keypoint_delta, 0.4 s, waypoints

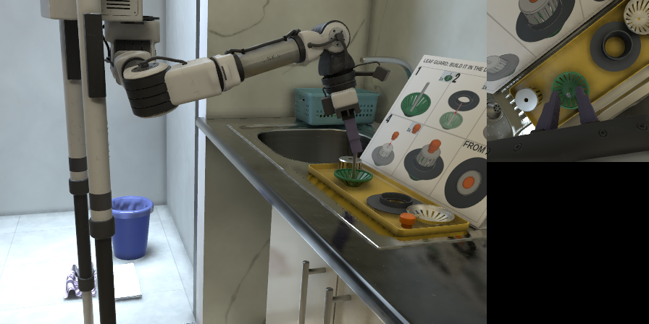R 242 250 1023, 32 95 -5, -13 -1 -99, 26. Base. Camera 1196, 1 28 96, 100 -4 0

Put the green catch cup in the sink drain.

R500523500 B500500500
